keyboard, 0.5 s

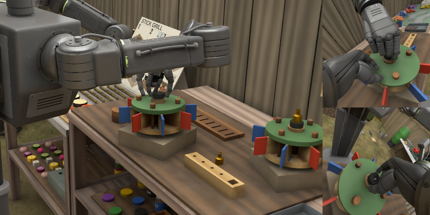R 9 530 1497, 0 100 0, -100 0 4, 22, tips 13 16 105, 12 63 106, 5 36 62, -8 34 55, -18 32 50. L -22 548 1551, 0 91 -42, -100 0 -1, 9, tips 13 -24 105, 13 -54 105, 5 -37 63, -8 -34 56, -18 -33 50. Base. Camera 705, 1 36 93, 100 -3 0

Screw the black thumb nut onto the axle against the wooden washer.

R> a1 f1 w1 e19 x19 thumb 1 16 -4 index 2 -16 -5 middle 0 0 -3 ring 0 0 -2 little 0 0 -1 L> z4 index 0 -1 0
